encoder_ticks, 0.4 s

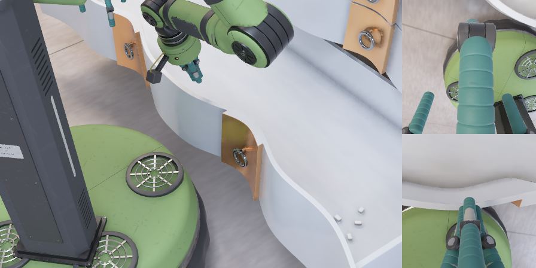R joints -16 44 -43 124 -1 -84 56, 242 -246 422, 22 -23 -95, -2 -97 23, 2. L joints 42 13 -76 101 44 -98 78, 350 -14 507, 0 0 -100, 0 -100 0, 102. Torso joints 481. Camera -801 -481 1319, 69 15 -71, 17 -98 -5
1863,2546,1555,3460,2034,1089,2686,2,2520,2199,1185,3198,2546,935,2940,102,481

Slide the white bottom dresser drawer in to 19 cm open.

1861,2339,1405,3238,1700,1089,2800,0,2520,2198,1185,3198,2545,935,2940,102,481
